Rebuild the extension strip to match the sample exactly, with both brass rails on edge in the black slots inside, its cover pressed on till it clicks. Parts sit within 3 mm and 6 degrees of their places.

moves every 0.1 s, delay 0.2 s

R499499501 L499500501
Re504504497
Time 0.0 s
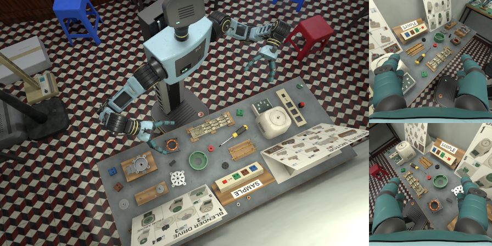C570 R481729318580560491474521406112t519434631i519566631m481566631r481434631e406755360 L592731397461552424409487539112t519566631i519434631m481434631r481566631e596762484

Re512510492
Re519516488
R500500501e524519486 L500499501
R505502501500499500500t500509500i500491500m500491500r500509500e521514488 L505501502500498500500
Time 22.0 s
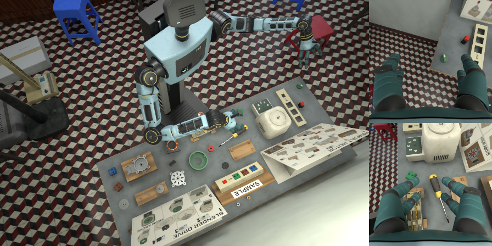C570 R570770350565574520529501404042t519471631i519529631m481530631r481471631e465760332 L684769444543574449424500435112t519566631i519434631m481434631r481566631e593757497

R499499500
hold
B500502500
B500507500
B501516499
B501525499
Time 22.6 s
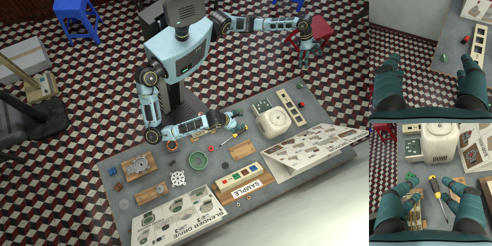C570 R571769350565573520529500404042t519471631i519529631m481530631r481471631e466760333 L684769444543574449424500435112t519566631i519434631m481434631r481566631e594757498

B502533499
B502539499
B502546498
B502552497
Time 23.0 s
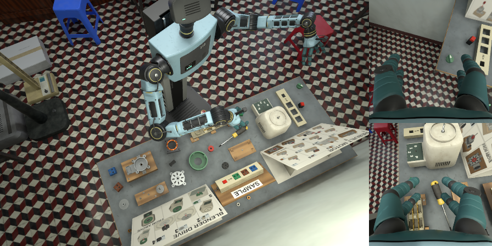C570 R579769356565573520529500404042t519471631i519529631m481530631r481471631e475760341 L693769451543574449424500435112t519566631i519434631m481434631r481566631e605757506

B503557497
B503561498
B503563498
B503565498
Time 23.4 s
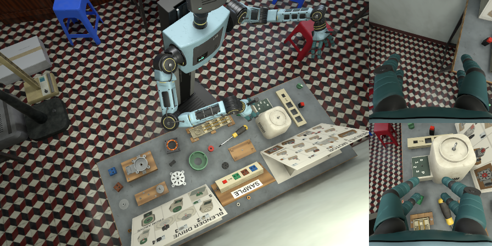C570 R599769372565573519528500404042t519471631i519529631m481530631r481471631e493760356 L713769465543574449424500436112t519566631i519434631m481434631r481566631e623757519

B503565497
B503564497
B503562497
B503559498
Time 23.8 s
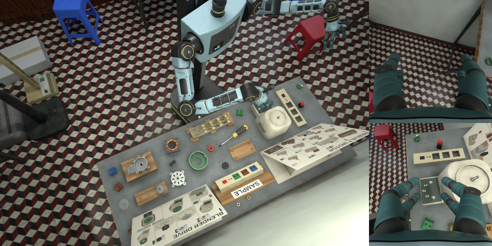C570 R620769388565573519527500404042t519471631i519529631m481530631r481471631e513760373 L735770481542574448423500436112t519566631i519434631m481434631r481566631e645757535

B502555498
B502549498
B502543498
B502536499
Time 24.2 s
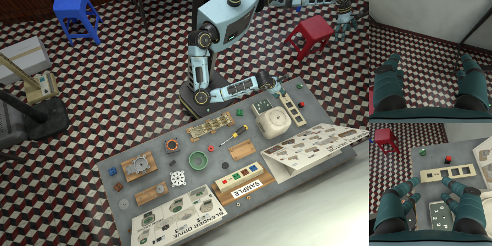C570 R636769401565573518526500404042t519471631i519529631m481530631r481471631e531760387 L752770493542574448423500437112t519566631i519434631m481434631r481566631e664757549

B501529499
B501520499
B501512499
hold
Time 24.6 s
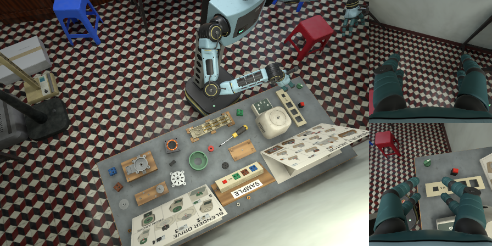C570 R647769410565573518526500403042t519471631i519529631m481530631r481471631e540760395 L764770501542574448422499437112t519566631i519434631m481434631r481566631e674757557

hold
hold
hold
hold
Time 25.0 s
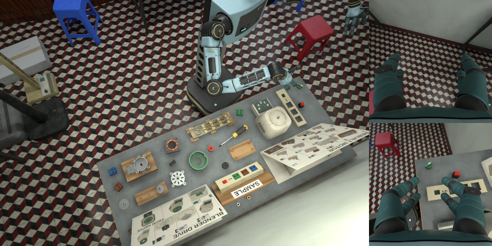C570 R648769410566573518526500403042t519471631i519529631m481530631r481471631e541760396 L764769501542574448422500437112t519566631i519434631m481434631r481566631e675757557

hold
hold
hold
R512503491500502500500
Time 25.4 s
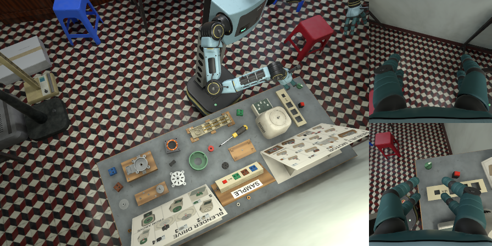C570 R648769410566573518526500403042t519471631i519529631m481530631r481471631e542760396 L764769502542574448422500437112t519566631i519434631m481434631r481566631e675757557

R527507483500504500500
R542511474500506500500
R549514469500508500500
R552517466499509500500
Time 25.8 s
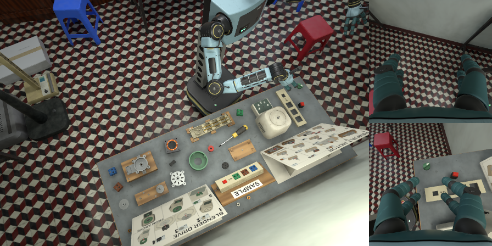C570 R653771407566573517524501403042t519471631i519529631m481530631r481471631e548760396 L764769502542574448422500437112t519566631i519434631m481434631r481566631e675757557

R551519466499509499500
R548523468499509499500
R542526472499508499500
R530529480498507499500
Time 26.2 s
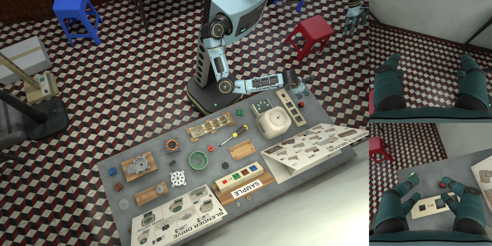C570 R672777395567574511514501401042t519471631i519529631m481530631r481471631e562757399 L764769502542574448422500437112t519566631i519434631m481434631r481566631e675757557

R518529488498505499500
R507523494
R502515498
R499508499
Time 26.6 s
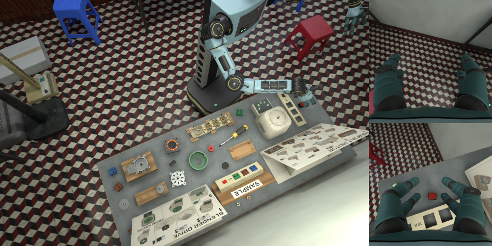C570 R680786389567574506508500400042t519471631i519529631m481530631r481471631e569756403 L764769502542574448422500437112t519566631i519434631m481434631r481566631e675757557

hold
R499501500
hold
hold
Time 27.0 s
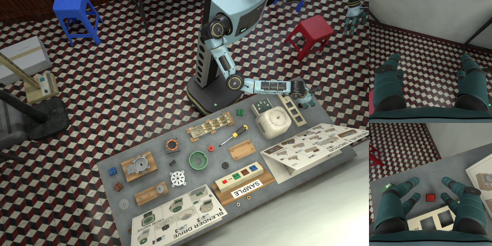C570 R680789389568573505508500400042t519471631i519529631m481530631r481471631e569757403 L764769502542574448422500437112t519566631i519434631m481434631r481566631e675757557

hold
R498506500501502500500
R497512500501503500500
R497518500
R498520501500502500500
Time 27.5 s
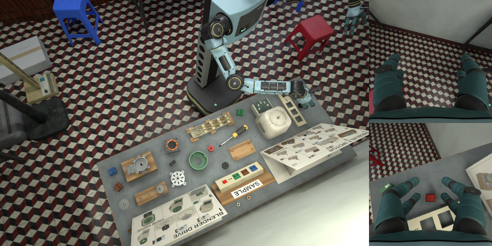C570 R680791389568573504506500400042t519471631i519529631m481530631r481471631e568758404 L764769502542574448422500437112t519566631i519434631m481434631r481566631e675757557

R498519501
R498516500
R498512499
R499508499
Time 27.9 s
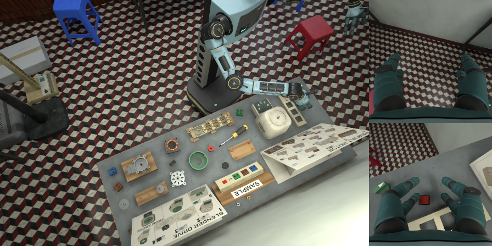C570 R680797389568574503505500400042t519471631i519529631m481530631r481470631e568760405 L764769502542574448422500437112t519566631i519434631m481434631r481566631e675757557

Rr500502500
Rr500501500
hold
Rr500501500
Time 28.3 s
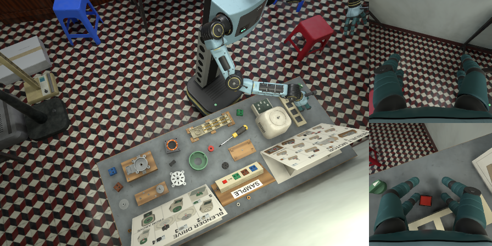C570 R680799389568574503505500400042t519471631i519529631m481530631r481470631e568760406 L764769502542574448422500437112t519566631i519434631m481434631r481566631e675757557

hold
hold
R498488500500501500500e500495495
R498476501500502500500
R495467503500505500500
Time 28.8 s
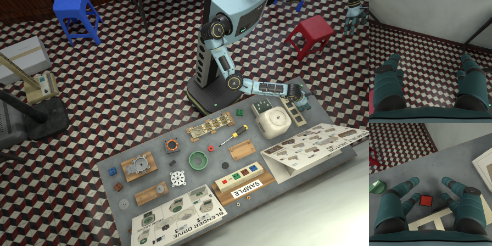C570 R680797389568574503504500400042t519471631i519529631m481530631r481471631e568760406 L764769502542574448422500437112t519566631i519434631m481434631r481566631e675757557

R493466506500507500500
R492475507500508500500
R493487506500506500500
R496497504
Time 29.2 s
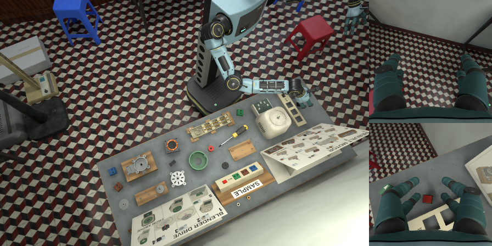C570 R678788390568574498498500400042t519471631i519529631m481530631r481471631e566759403 L764769502542574448422500437112t519566631i519434631m481434631r481566631e675757557

R497503502
hold
R498502501
R498501500
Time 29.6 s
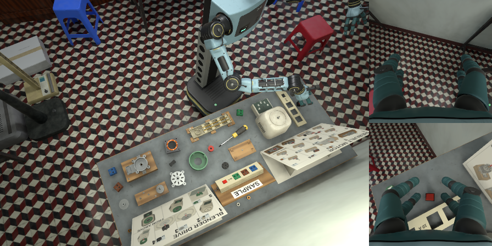C570 R678788391567574497495500400042t519471631i519529631m481530631r481471631e565760403 L764769502542574448422500437112t519566631i519434631m481434631r481566631e675757557

hold
R499500500
hold
hold
hold
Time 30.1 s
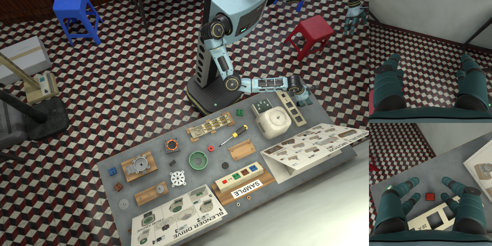C570 R678788391567574497495500400042t519471631i519529631m481530631r481471631e565760403 L764769502542574448422500437112t519566631i519434631m481434631r481566631e675757557

R499506501500502500500
R499513501500504499500
R499519501
R499521501
R499519501500501500500
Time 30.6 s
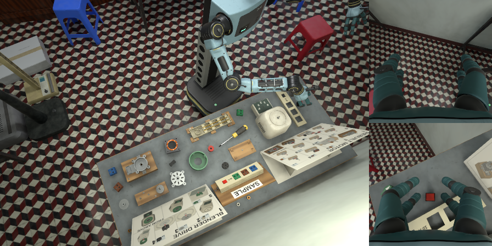C570 R678792391568573495492500400042t519471631i519529631m481530631r481471631e565761405 L764769502542574448422500437112t519566631i519434631m481434631r481566631e675757557

R499516501
R498511501
R498507500
hold
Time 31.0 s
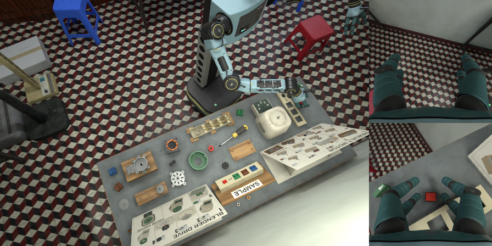C570 R678798391567574494491500400042t519471631i519529631m481530631r481471631e565763406 L764769502542574448422500437112t519566631i519434631m481434631r481566631e675757557

hold
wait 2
Rt500505500i500490500m500489500r500510500
hold
R499499500t500506500i500494500m500494500r500505500
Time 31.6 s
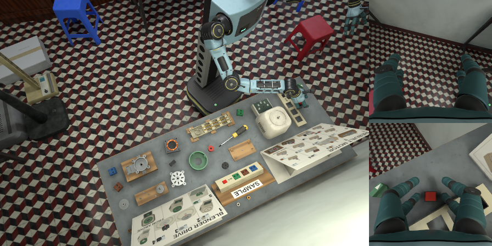C570 R678799391568574494491500400040t519472631i519528631m481528631r481472631e565763406 L764769502542574448422500437112t519566631i519434631m481434631r481566631e675757557

Rt500506500i500495500m500496500r500504500
Rt500504499i500495499m500496499r500505499
Rt500513495i500479492m500480493r500520492
Rt500505498i500493497m500493498r500507498
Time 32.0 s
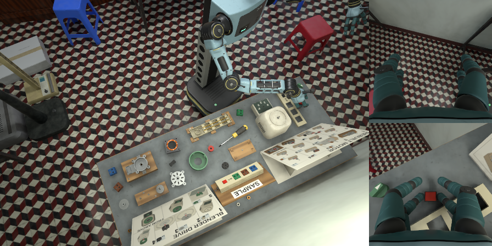C570 R678799391568574494491500400024t519479631i519519631m481520631r481480631e565763406 L764769502542574448422500437112t519566631i519434631m481434631r481566631e675757557

Rt500511496i500484493m500482493r500518493
Rt500495503i500510504m500500501r500500501
Rr500500501
hold
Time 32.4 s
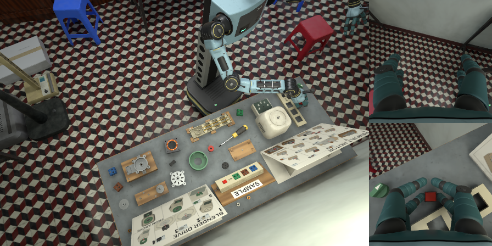C570 R678799391568574494491500400001t519489628i519506626m481519631r481481631e565763406 L764769502542574448422500437112t519566631i519434631m481434631r481566631e675757557

Rr500501500
Rm500498500
hold
R499497500i500501500
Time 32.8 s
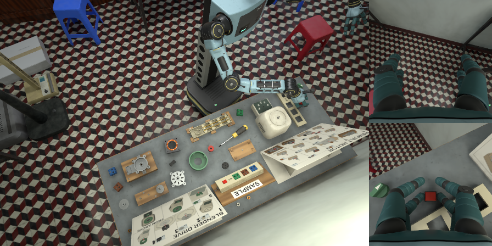C570 R678798391567574494491500400020t519482631i519518631m481520632r481480632e565763406 L764769502542574448422500437112t519566631i519434631m481434631r481566631e675757557

R499483498500502500500m500497499r500502499
R498466496500504500500e502489491
R498447492500507500500r500503499
R496436489500509500500
R491430485500511500500m500497499
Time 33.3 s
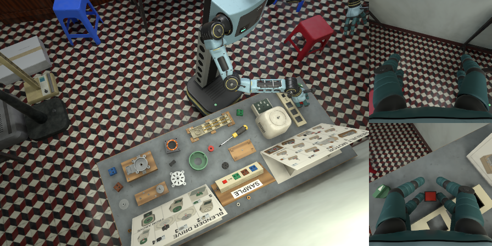C570 R678790390567574492487500401021t519482631i519519631m481519632r481480631e565761404 L764769502542574448422500437112t519566631i519434631m481434631r481566631e675757557

R482431484500512500500
R467440482500512500500r500504499
R453452481500512500500e474492481
R440466479500512500500m500497499
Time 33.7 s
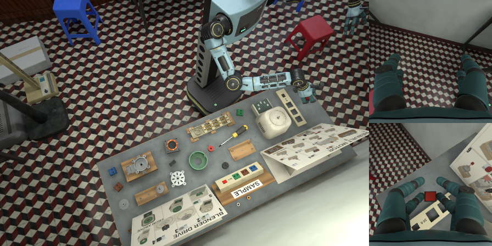C570 R673769385566573483475500403021t519482631i519519631m481519631r481480631e565755400 L764770502542574448422500437112t519566631i519434631m481434631r481566631e675757557

R433478478500512500500
R429489479500512500500r500504499
R427496480500511501500r500505499
R426500480500511501500
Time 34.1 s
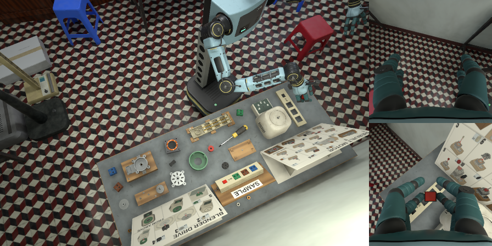C570 R656760379564573476464500407021t519482631i519519631m481519631r481480631e551756394 L764769502542574448422500437112t519566631i519434631m481434631r481566631e675757557

R426502480500511501500e436499498
R426502480500512501500m500496499
R425502480501512501500
R425502480501511501500
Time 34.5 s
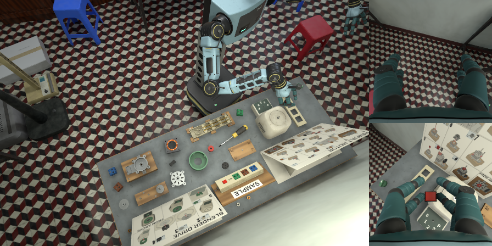C570 R633759372561573468453500412021t519482631i519519631m481520631r481481631e530757394 L764769502542574448422500437112t519566631i519434631m481434631r481566631e675757557

R425502481500511501500m500495498
R425503481500511501500r500505498
R425502482500511501500
R427502483500511501500e438471532
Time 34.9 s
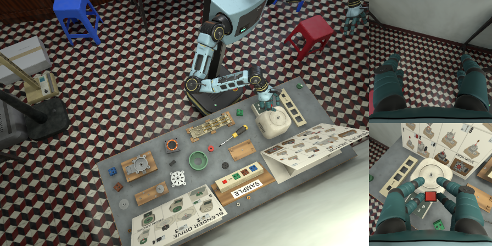C570 R609760366556573461442501419021t519482631i519519631m481519631r481481631e506751398 L764769502542574448422500437112t519566631i519434631m481434631r481566631e675757557

R429501484500510501500e454499542
R428501484500510502500m500495499e469522549
R425502483500511502500e480532553
R423502483500512502500m500494499e486531552
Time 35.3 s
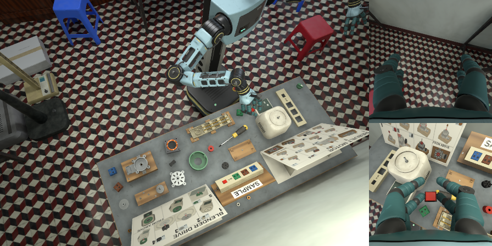C570 R586760360552573455433502426021t519482631i519519631m481520631r481481631e489749411 L764769502542574448422500437112t519566631i519434631m481434631r481566631e675757557

R422504483500513502500e490527549
R422505484500513502500r500505499e493522545
R423508484500512502500e496517542
R425513485500512501500e498515540
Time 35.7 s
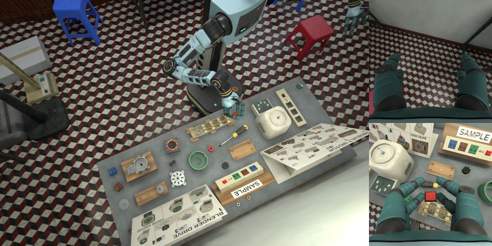C570 R559761354545573448423501436021t519482631i519519631m481519631r481481631e486759427 L764769502542574448422500437112t519566631i519434631m481434631r481566631e675757557

R427520485500512501500m500494498e500513538
R432532487500512501500e502512537
R439542488500512501500
R452552490500512501500
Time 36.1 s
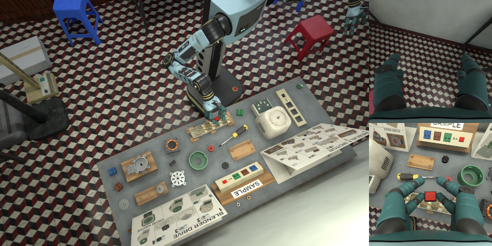C570 R539765350539573444417501444021t519482631i519519631m481519631r481481631e486763440 L764769501542574448422500437112t519566631i519434631m481434631r481566631e675757557

R463556492500512501500r500506498
R476552495500509501500r500507498
R486544497500507501500
R493531499
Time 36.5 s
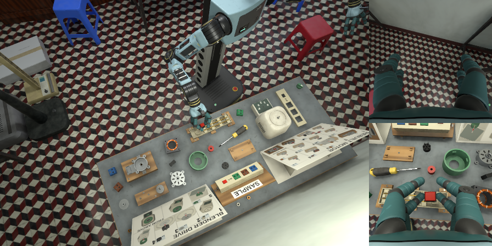C570 R523783346530573439410501456021t519482631i519519631m481519631r481481631e488768449 L764769502542574448422500437112t519566631i519434631m481434631r481566631e675757557

R496519500
hold
R498504501
R499502501r500507498
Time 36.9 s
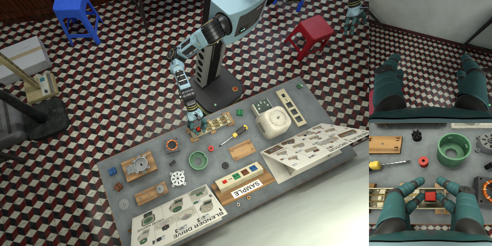C570 R521791345528573438409500459021t519482631i519519631m481519631r481481631e490769452 L764769501542574448422500437112t519566631i519434631m481434631r481566631e675757557

hold
hold
hold
Rr500508498
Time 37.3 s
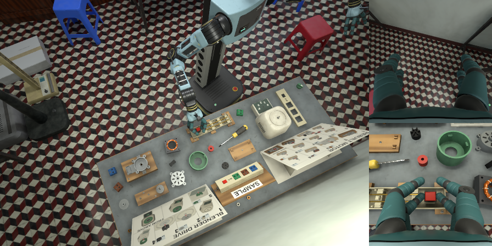C570 R521791345528573438409500459021t519482631i519519631m481519631r481481631e490769452 L764769502542574448422500437112t519566631i519434631m481434631r481566631e675757557

hold
R500500500
hold
Rm500493498
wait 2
R499504501
R499508502501501500500
R499511502r500507498
R499511501
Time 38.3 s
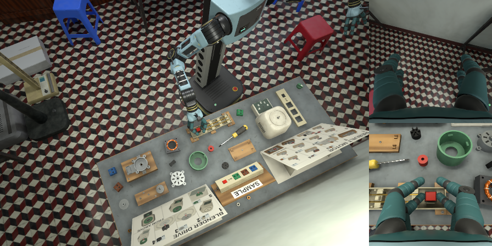C570 R521792346527574438409500460021t519482631i519519631m481519631r481481631e491770452 L764769502542574448422500437112t519566631i519434631m481434631r481566631e675757557

R499510500m500492498e499499502
R499509500
R499508501
R499506501
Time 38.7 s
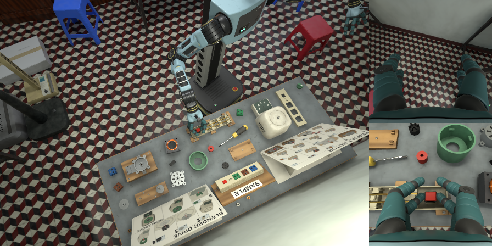C570 R521796346527574438408500460021t519482631i519519631m481519631r481481631e491770453 L764769502542574448422500437112t519566631i519434631m481434631r481566631e675757557

R499504501
R499503500
hold
hold
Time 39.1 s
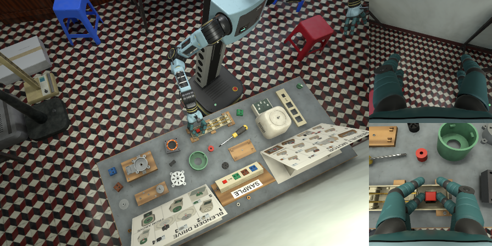C570 R521798346527574438408500460021t519482631i519519631m481519631r481481631e491770453 L764769502542574448422500437112t519566631i519434631m481434631r481566631e675757557

Rm500492498
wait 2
Rt500493500i500507500m500499498r500499498
Rm500501498r500498498
Rm500502499r500497499
Rm500502500r500497499
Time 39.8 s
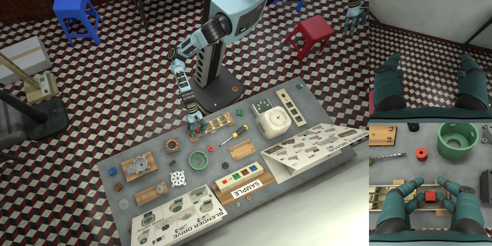C570 R521798346527574438408500460032t519476631i519524631m481520630r481479630e491770453 L764769502542574448422500437112t519566631i519434631m481434631r481566631e675757557

Rm500503501r500497501
Rm500504501r500497501
Rm500504501r500497501
hold
hold
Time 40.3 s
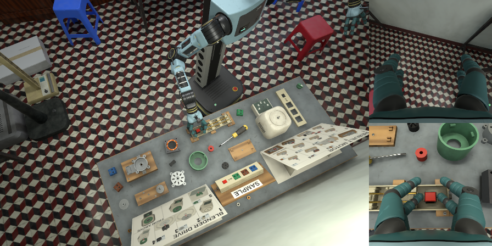C570 R521798346527574438408500460035t519475631i519526631m481524631r481475631e491770453 L764769502542574448422500437112t519566631i519434631m481434631r481566631e675757557

R501482501t500491500i500508500m500510500r500491500
R506466501
R525461503500503500500m500508500
R546470505501506500500
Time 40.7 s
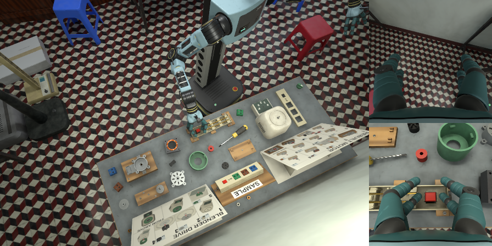C570 R522792346527574438408500460048t519467631i519531631m481532631r481468631e490769452 L764769502542574448422500437112t519566631i519434631m481434631r481566631e675757557

R563480506501510500500
R570487509501513500500e518512467
R572491515501516500500e523513466
R570492522501517500500
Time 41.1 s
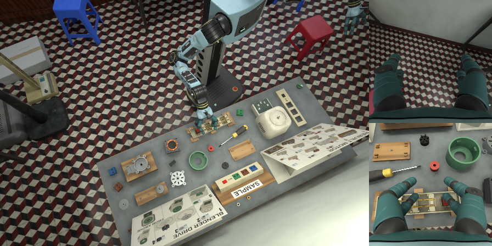C570 R542785348519575437404500471052t519466631i519533631m481534631r481466631e494772445 L764769502542574448422500437112t519566631i519434631m481434631r481566631e675757557

R567492530501517500500
R563492537501517500500
R560493543501516500500e546516475
R557496547501516499500e550515480
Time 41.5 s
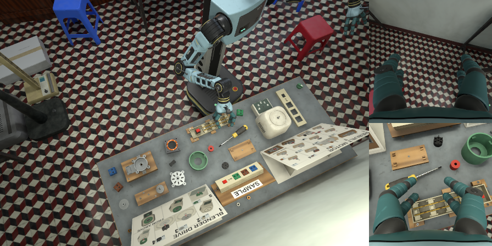C570 R561784355508576435401500488052t519466631i519533631m481534631r481466631e504777434 L764769501542574448422500437112t519566631i519434631m481434631r481566631e675757557

R552502547501516499500e555518494
R547509544501515499500e560520514
R535518534501512500500e550518528
R522523522501508500500e533514534
